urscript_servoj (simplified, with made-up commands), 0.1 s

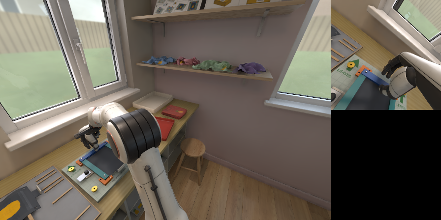R joints 3 20 94 12 38 -44, 731 32 872, -1 -1 -100, 96 29 -1, 35, tips 21 38 177, 34 95 178, 9 94 178, -14 57 93, -30 56 84. Torso joints 359. Base. Camera 8 95 1452, 64 -59 -49, -68 -73 0
servoj([0.0454, 0.3578, 1.6357, 0.2009, 0.6578, -0.7642])
rq_move(189)
set_thumb([0.021, 0.038, 0.177])
set_index([0.034, 0.095, 0.178])
set_middle([0.009, 0.094, 0.178])
set_ring([-0.014, 0.057, 0.093])
set_little([-0.030, 0.056, 0.084])
set_torso([0.359])
set_base([0.000, 0.000, 0.0000])

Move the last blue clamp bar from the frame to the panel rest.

servoj([0.0435, 0.3551, 1.6404, 0.2003, 0.6536, -0.7606])
set_middle([0.009, 0.095, 0.178])
set_base([0.000, 0.000, 0.0001])
